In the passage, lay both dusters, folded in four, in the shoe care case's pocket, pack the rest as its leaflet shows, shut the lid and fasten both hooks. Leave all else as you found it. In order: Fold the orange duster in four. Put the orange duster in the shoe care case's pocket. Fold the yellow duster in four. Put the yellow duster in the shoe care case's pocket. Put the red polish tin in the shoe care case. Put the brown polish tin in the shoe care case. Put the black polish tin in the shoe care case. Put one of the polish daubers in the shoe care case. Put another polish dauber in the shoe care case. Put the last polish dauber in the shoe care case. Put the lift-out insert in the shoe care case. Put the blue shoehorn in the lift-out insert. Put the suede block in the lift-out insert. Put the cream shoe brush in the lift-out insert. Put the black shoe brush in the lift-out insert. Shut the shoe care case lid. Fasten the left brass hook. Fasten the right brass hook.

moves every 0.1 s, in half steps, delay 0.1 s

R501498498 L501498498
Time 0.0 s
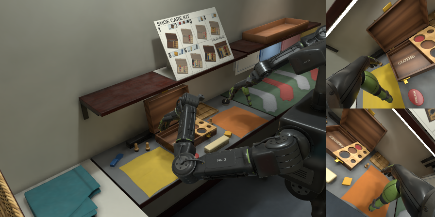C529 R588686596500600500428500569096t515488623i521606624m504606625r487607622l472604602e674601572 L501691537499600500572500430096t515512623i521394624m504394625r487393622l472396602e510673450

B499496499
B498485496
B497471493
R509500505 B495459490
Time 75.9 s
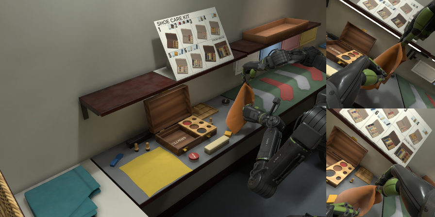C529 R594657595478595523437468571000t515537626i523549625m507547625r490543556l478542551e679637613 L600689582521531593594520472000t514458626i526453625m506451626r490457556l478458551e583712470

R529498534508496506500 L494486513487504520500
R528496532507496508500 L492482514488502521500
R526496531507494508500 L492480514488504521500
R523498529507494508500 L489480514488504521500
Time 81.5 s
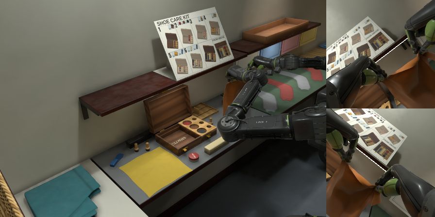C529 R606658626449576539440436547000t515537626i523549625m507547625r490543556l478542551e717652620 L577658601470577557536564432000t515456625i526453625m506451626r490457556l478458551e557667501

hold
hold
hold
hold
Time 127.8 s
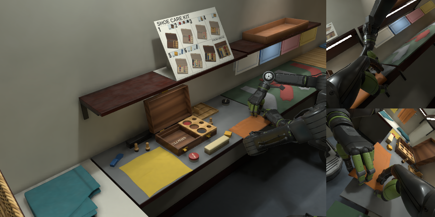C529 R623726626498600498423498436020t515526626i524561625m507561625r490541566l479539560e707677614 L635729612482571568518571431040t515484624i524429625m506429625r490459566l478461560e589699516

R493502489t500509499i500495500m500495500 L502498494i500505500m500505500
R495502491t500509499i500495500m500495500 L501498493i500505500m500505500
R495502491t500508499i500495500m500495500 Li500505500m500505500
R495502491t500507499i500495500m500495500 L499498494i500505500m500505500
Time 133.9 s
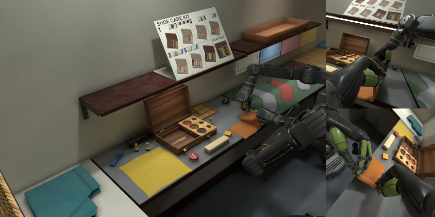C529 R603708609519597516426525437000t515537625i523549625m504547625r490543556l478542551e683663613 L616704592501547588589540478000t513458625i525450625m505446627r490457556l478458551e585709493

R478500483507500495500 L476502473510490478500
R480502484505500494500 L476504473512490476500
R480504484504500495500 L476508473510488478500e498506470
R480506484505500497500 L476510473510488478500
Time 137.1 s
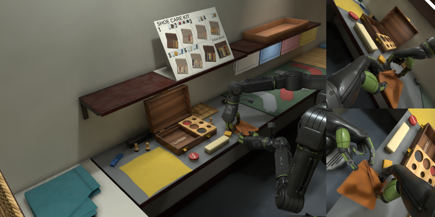C529 R585723593538587532434550444031t515524624i524570625m506570625r490540565l479539559e655661594 L593723572495522597598480510030t515476624i524430626m506431625r490459565l478461560e608722456

R492496491 L493496489
R491496493 L493498489e509500489
R491496493 L495498491e517500488
R492496491 L496496489e514500488
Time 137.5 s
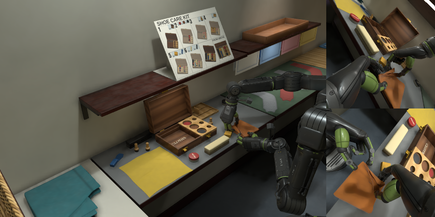C529 R582723591539587532434550444030t515524624i524570625m506569625r490540566l479539560e652661591 L591723570495522597598480510030t515476624i524430626m506431625r490460566l478461560e609722453

R492494491 L494494488
R493492492 L497494488
R497482495 L497488485
R498472496 L501482480
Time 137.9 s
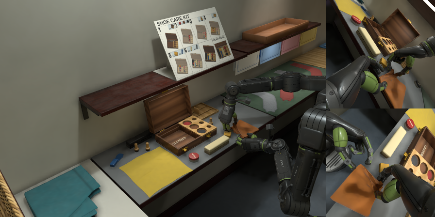C529 R580722589539587532434550444030t515524624i524570625m506569625r490540566l479539560e650660589 L590722567495522597598480509030t515476624i524430626m506431625r490460566l478461560e610721450

R498466496 L503480477
R500464497 L504478475
R500464497 L503478474
R500466497 L503480474
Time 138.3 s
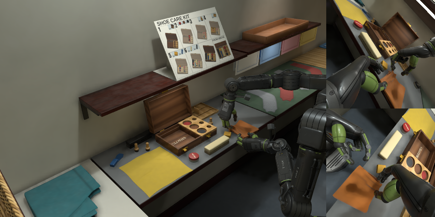C529 R579715589538587532434550444030t515524624i524570625m506569625r490540566l479539560e649657589 L590718562495522597598480509030t515476624i524430626m506431625r490460566l478461560e609720446

R500472497 L502482481
R501480498 L503486487
R503488500
L504496498
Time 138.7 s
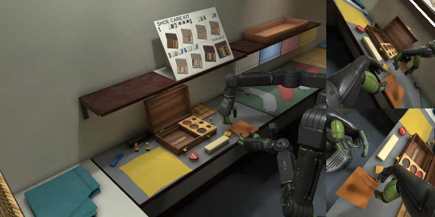C529 R579710588538587532434550444030t515524624i524570625m506569625r490540566l479539560e649654589 L590715558495522597598480509030t515476624i524430626m506431625r490460566l478461560e609718442

hold
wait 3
R504498501 L502498501
L503498502
hold
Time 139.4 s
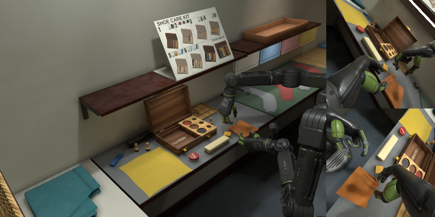C529 R579709588538587532434550444030t515524624i524570625m506569625r490540566l479539560e649654589 L590715558495522597598480509030t515476624i524430626m506431625r490460566l478461560e609718442

hold
hold
R506496502499502504500t500489500i500511500m500511500 L503498500499500504500t500511500i500489500m500489500e489496501
R510496503497506507500 L503498500495504509500e484494500
R518494507494512511500e534496540 L502496501492508517500
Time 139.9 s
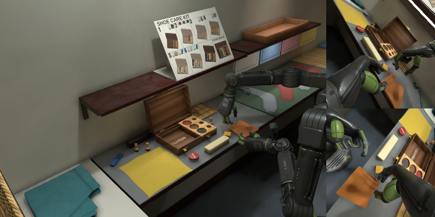C529 R579709588538587532433549444035t515522624i524572625m506572625r490540566l479539560e650654590 L590715558495522597598481509035t515478624i524428626m506428625r490460566l478461560e608718442

R524492509490514515500t500497500m500503500e550498553 L502496501490510522500
R528490510489516520500 L503496500489512527500
R528492510489518520500 L504496501489514527500
R530492511488518518500 L504496501489514527500
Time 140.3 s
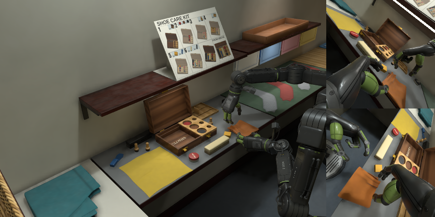C529 R583708590530592523423538449052t515513624i524581625m506580625r490540566l479539560e660655601 L590715558498529596600497503052t515486624i524420626m506420625r490460566l478461560e604716441

R530492511488518518500 L502496501488514528500
R528492510489518520500 L502496501488514528500e467482497
R529492508489518520500 L503496500488514528500
R529492508488518518500 L504496501488514528500
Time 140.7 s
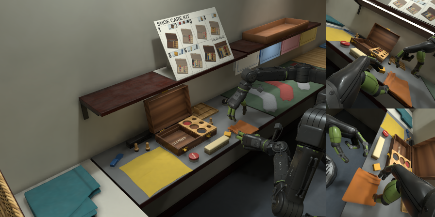C529 R588707592518598512412522458052t515513624i524581625m506580625r490540566l479539560e674659610 L591715558501537593598518492052t515487624i524420626m506420625r490460566l478461560e597713440

R529492508488518518500 L504496501489514527500
R528494510489518520500 L502496501489512527500
R531496507491518521500 L503496502488512528500
R532500502494518523500 L505498504489514527500e469482503
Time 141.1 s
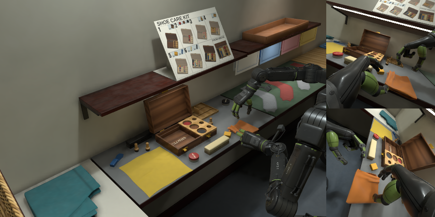C529 R594706594505600503405505470052t515513624i524581625m506580625r490540566l479539560e688663615 L591715558501546589591537479052t515487624i524420626m506420625r490460566l478461560e592709439

R532504498497520523500 L505500504489514527500
R532508495498520524500 L505500504489514527500
R533508493498520524500 L505502504487512526500
R533508493498520524500 L506502505486512527500
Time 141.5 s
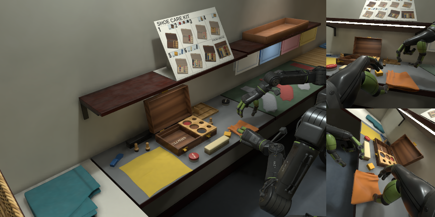C529 R600707594486599501402487485052t515513624i524581625m506580625r490540566l479539560e703668617 L592715559500554584578553467052t515487624i524420626m506420625r490460566l478461560e586706439

R532508492500520526500 L506502505488514528500
R533510491500520526500 L505500504489514527500
R532508492499520527500 L506500502489514527500
R532508492499522527500 L506500505489514527500
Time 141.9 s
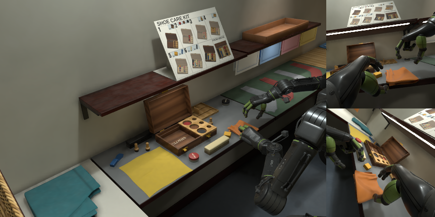C529 R606709592468595504405468500052t515513624i524581625m506580625r490540566l479539560e717677614 L592716560496561579562564454052t515487624i524420626m506420625r490460566l478461560e582703440

R532510492500522526500 L506502505489514527500e476484511
R529512492501520524500 L506502505489512527500e476484511
R525514492501520524500 L507504508487512526500
R518522487501520524500e535562443 L507508513490512522500
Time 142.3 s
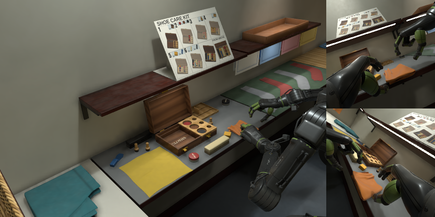C529 R612711591451587511415450515052t515513624i524581625m506580625r490540566l479539560e729689606 L593717561490566574543570443052t515487624i524420626m506420625r490460566l478461560e577700442

R511532480504520521500 L509514517492510519500
R500540477505518519500 L511518522492508517500
R496544476506518518500 L510520526493508515500
R496542479506516515500 L507518526494508513500
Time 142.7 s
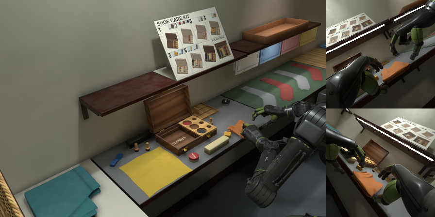C529 R614717588440577520427437526052t515513624i524581625m506580625r490540566l479539560e735704591 L595721565485570570527571435052t515487624i524419626m506420625r490460566l478461560e575701447

R494536485506514512500 L507516523495506509500
R491526493505508507500 L502512520498502506500
R489516501503504502500 L498510516
R488510506 L496508515
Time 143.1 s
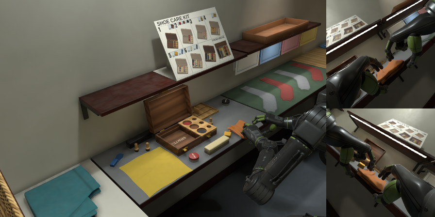C529 R613725585436571529435430530052t515513624i524581625m506580625r490540566l479539560e735714575 L596725570482571569519571432052t515487624i524419626m506420625r490460566l478461560e575703452

R487506507 L496508515
R488506508 L497506513
R489506507 L496506512
R492504504e492498504 L497504507
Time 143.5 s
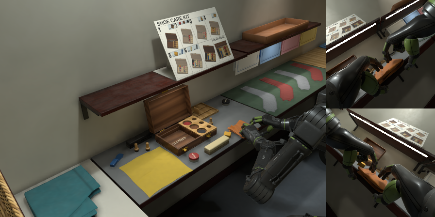C529 R610728586436571530436430530052t515513624i524581625m506580625r490540566l479539560e732716574 L595727573482570569519571432052t515487624i524419626m506420625r490460566l478461560e576705455

R495502503e495498506 L499502504
Re498500503
hold
L500498500
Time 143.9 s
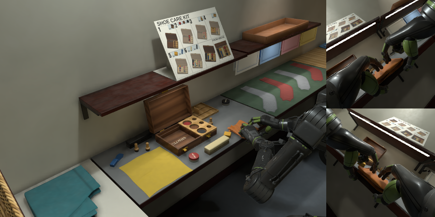C529 R609729587436571530436430530052t515513624i524581625m506580625r490540566l479539560e731716575 L594728575482571569519571432052t515487624i524419626m506420625r490460566l478461560e576705456

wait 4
R498500499
hold
hold
hold
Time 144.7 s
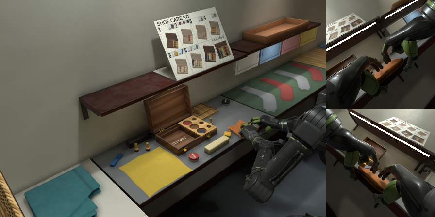C529 R608729587436571530436430530052t515513624i524581625m506580625r490540566l479539560e731716575 L594728575482570569519571432052t515487624i524419626m506420625r490460566l478461560e576705456

R500498503 L500498500
R499498504 L498498503
R496498505 L496498505
R495498506 L497496507
R496496505 L498496506
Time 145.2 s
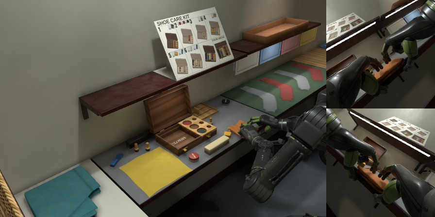C529 R608729588436571530436430530052t515513624i524581625m506580625r490540566l479539560e730716575 L594728575482571569519571432052t515487624i524420626m506420625r490460566l478461560e576705456

R498496503 L498498503
R499498502
hold
hold
Rt500506500i500495500m500495500 Lt500494500i500506500m500505500
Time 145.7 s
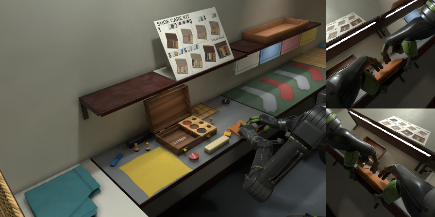C529 R607728589436571530436430530052t515513624i524581625m506580625r490540566l479539560e729716576 L593727576482570569519571432052t515487624i524419626m506420625r490460566l478461560e576705457

hold
Rt500505500i500495500m500495500 L501498498i500506500m500505500
R501498498t500504500i500495500m500495500 Lt500496500i500507499m500505500
Rt500504500m500495500 Lt500496500i500507499m500505500
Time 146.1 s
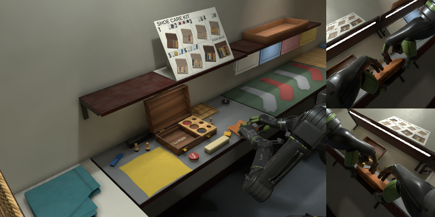C529 R607728589436571530436430530041t515519624i524575625m506575625r490540566l479539560e729716576 L593727576482570569519571432040t515481624i524426626m506425625r490460566l478461560e576705457

Ri500496500m500495500 Lt500496500i500506500m500505500
Rt500504500i500496500m500495500 Lt500496500i500504500m500505500
Rt500504500i500496500m500495500 Lt500496500i500504500m500505500
Rt500504500i500496500m500495500 Lt500496500i500505500m500505500
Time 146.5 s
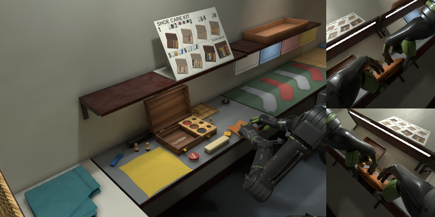C529 R607728589436571530436430530031t515523624i524570625m506568625r490540566l479539560e729716576 L593727576482571569519571432029t515477624i524434625m506432625r490460566l478461560e576705457

Rt500504500i500496500m500495500 Lt500500499i500505500m500505500
Rt500499500i500496500m500495500 Lt500501500i500505500m500505500
Rt500499500i500496500m500495500 Li500505500m500505500
Ri500496500m500495500 Li500505500m500505500
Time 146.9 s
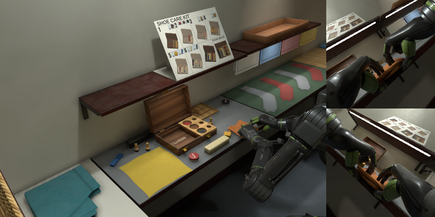C529 R607728588436571530436430530024t515524625i524565625m506562625r490540566l479539560e729716576 L593727576482571569519571432022t515476624i524440625m506438625r490460566l478461560e576705457

Ri500496500m500495500 Li500505500m500505500
Ri500496500m500495500 Li500506500m500506500
Ri500495500m500494500 Li500506500m500506500
Ri499495500m500494500 Li500507499m500507499
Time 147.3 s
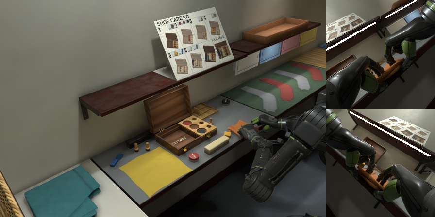C529 R607728588436571530436430530019t515524625i524560625m506556626r490540566l479539560e729716576 L593727576482570569519571432018t515477625i524445626m506443627r490460566l478461560e576705457

Ri499495500m500494499 Li499508498m500508498
Ri500495500m500493499 Li499506498m500509498
Ri500495500m500493499 Lt500491498i498505498m499505497
Ri500495500m499497499 Lt500487498i498506498m499506496r500500498l501500498
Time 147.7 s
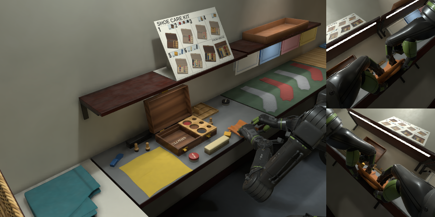C529 R607728589436571530436429530014t515523625i524553626m507552627r490540566l479539560e729716576 L593726576482570569519571433015t515478625i525449626m507446627r490460566l478461560e576705457

Ri500495499m499498498 Lr500500497
Rt500508499i499498499m499493497 Lr500500497l501500497
Rt501513498i499496498m499490496r500500498l500500498 L500504500t500490498i498506498m499506498r500500498
R502502501t500511498i499497499m499491497r500500497 Lt500490498i498507498m499507498r500499498
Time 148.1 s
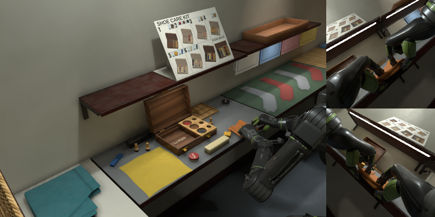C529 R607728588436571530436429530010t515526625i524550625m507551627r490540566l479539560e729716576 L593727576482570569519571432011t515474625i525449626m506447626r490460563l479461557e576705457

R503502500t500510498i499497499l500500498 L501504498
R503502500i499497499r500501498l500501498 L500504497t500490498m500507497l500499499
R504502501t500508498 L500504497i498506498m500507497
R504500501 L501502496t500491498
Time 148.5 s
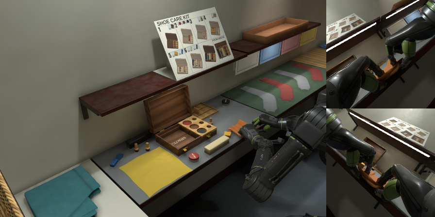C529 R608727588436571530436429530005t516530624i523549625m506550627r490541563l479540557e730716576 L593726576482570569519571432008t516472624i524451625m506448627r490459562l479460556e576705457

R506500499 L499502494t500491498
R507500501500500500500r500500499 L499502494m499506497
R507500501 L501502493
R507500498t500506499i499496499m500493496 L501502493
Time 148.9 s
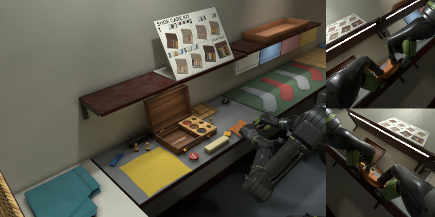C529 R608727588436570530436429530002t516532624i524549625m506549627r490541562l479540556e730715576 L594726575482570569519571432003t516469624i524451625m506450626r490459562l479460556e576705456

R507498498t500507499i499495499l500500499 L499502492t500494499
R507498501t500508498i498494498m499493496r499500499 L499500492497500500500t500494499i498506498m500506498
R507498501t499510497i498493497r499501498l500500498 L499500492t500492498i498507497m500506497r500500499
R507498501t499511497i498492497m498492496 L499500492t500491498i498508497m499507497l500500499
